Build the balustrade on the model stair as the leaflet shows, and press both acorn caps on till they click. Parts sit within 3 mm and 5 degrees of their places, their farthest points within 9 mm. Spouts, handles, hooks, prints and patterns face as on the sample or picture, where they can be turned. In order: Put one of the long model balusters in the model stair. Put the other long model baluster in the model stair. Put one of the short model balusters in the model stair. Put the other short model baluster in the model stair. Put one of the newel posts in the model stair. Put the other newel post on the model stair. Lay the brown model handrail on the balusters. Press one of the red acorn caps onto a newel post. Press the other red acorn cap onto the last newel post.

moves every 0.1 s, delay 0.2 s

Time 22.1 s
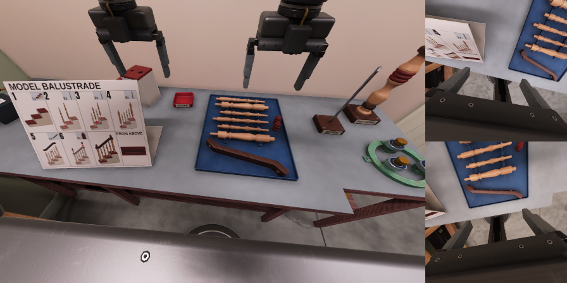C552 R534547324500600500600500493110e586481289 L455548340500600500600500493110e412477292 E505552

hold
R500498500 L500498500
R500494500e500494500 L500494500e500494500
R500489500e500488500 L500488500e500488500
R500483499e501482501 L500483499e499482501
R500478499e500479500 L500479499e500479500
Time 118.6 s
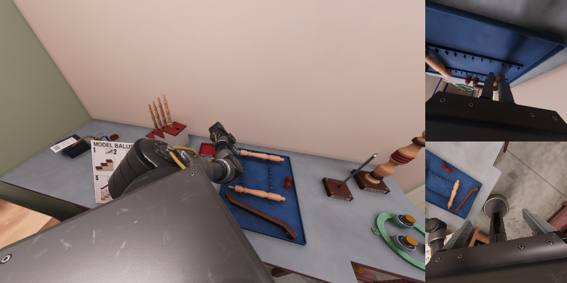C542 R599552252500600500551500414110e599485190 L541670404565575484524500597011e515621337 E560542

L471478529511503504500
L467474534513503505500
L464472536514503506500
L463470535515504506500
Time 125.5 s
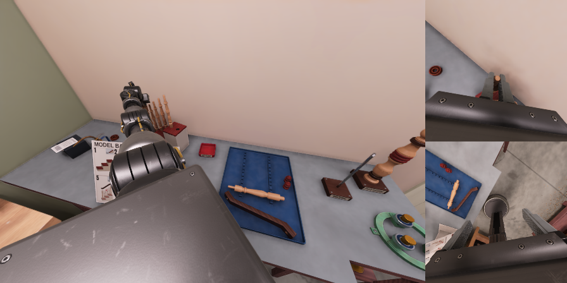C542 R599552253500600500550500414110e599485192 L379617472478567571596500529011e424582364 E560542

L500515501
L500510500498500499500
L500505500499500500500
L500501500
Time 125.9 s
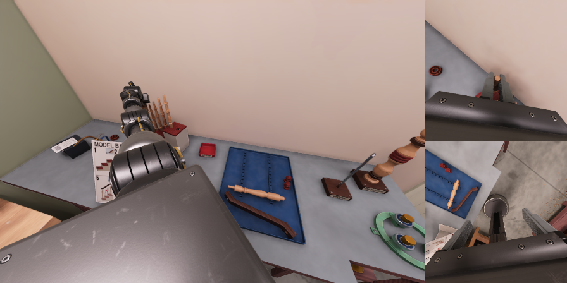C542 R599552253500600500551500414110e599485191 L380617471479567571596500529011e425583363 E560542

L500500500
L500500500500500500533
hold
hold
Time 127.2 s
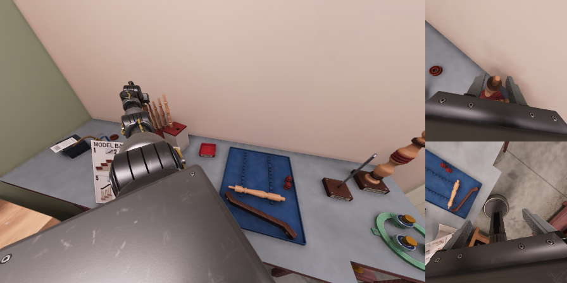C542 R599552253500600500551500414110e599485190 L380617471479567571596500529044e425584362 E560542

L502485492
L503473487499497502500
L502464483498494504500
L500459483498490507500
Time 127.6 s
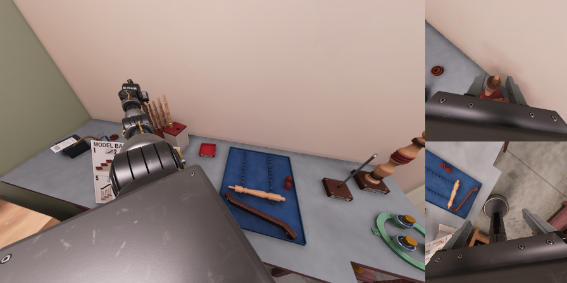C542 R599552252500600500551500414110e599485190 L381611468477567570595501530044e426588360 E560542

L498461483498486510500
L501464481498484511500
L507468479500483511500
L518474473504483509500
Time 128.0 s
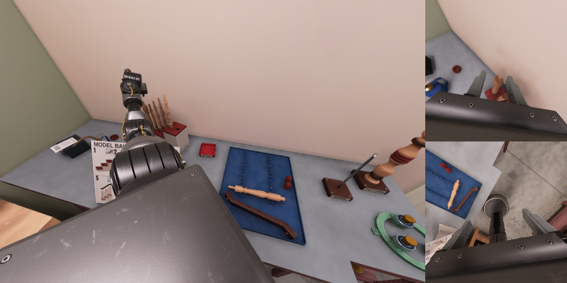C542 R599552253500600500550500414110e599485190 L380597462460565564589512544044e425591359 E560542

L528481466507485507500
L536493461508488502500
L539503460509491498500
L541510461509494495500
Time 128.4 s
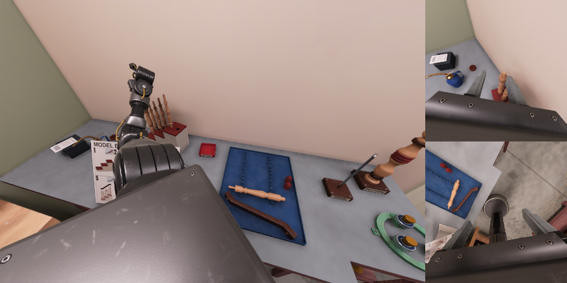C542 R599552253500600500551500414110e599485190 L391587448439555556575517564044e418597350 E560542

L542515462509497493500
L543517466508499491500e496522478
L545519468507500490500
L547519471507502488500
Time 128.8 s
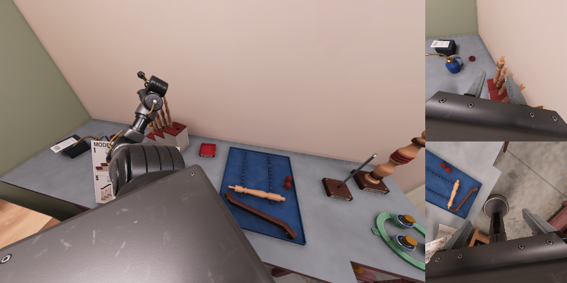C542 R599552253500600500550500414110e599485190 L409593432440553560572502570044e413604340 E560542

L549521472506503487500
L551521473505504487500
L551519474504504487500
L552519474504504486500
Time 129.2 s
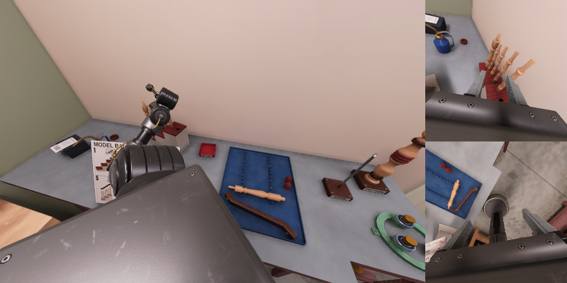C542 R599552253500600500550500414110e599485190 L428601421452556567573484566044e415613334 E560542

L552519475503505485500
L552519475501505485500
L552520475500505485504
L552522475499505485500e518518493
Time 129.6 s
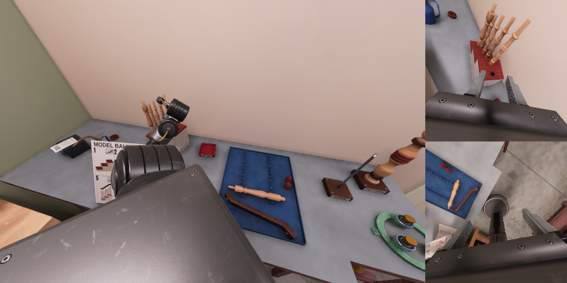C542 R599552253500600500550500414110e599485190 L450608410468562572572466561044e420620330 E560542

L551524475498504485500
L550528476496503485500
L549531476495502486500
L547534476493501487500
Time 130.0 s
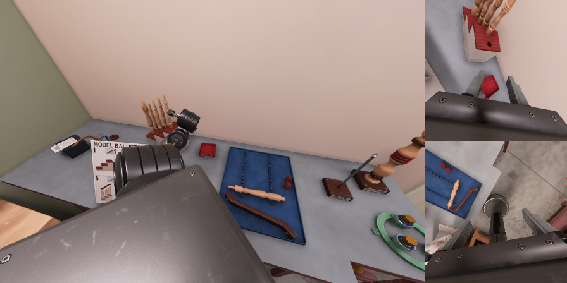C542 R599552253500600500551500414110e599485190 L468617401483567572567455558048e424625328 E560542

L545536476492501487500
L544537476492500487500
L543536475492499488500
L543534472491499489500
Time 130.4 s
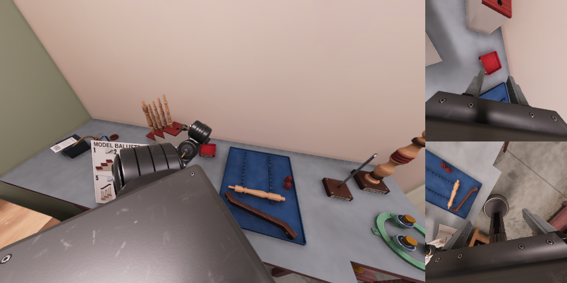C542 R599552253500600500550500414110e599485190 L489633390498576565558448563048e436635321 E560542

L544532471490499490500
L544530470489498490500
L545528469489497490500
L545526467489497490500
